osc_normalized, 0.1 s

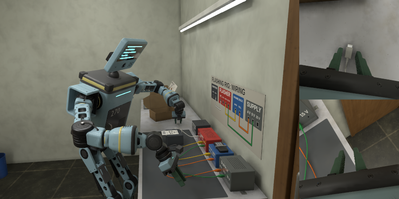R 668 -376 105, 54 9 -84, 15 -99 -1, 23. L 319 546 20, -24 47 -85, 90 44 -1, 33. Base. Camera 931 -1127 647, -45 86 -23, 89 45 -6

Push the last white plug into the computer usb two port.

[0.000, 0.000, 0.000, 0.000, 0.000, 0.000, 0.58, 0.000, 0.000, 0.000, 0.000, 0.000, 0.000, 0.41, 0.000, 0.000, 0.000]
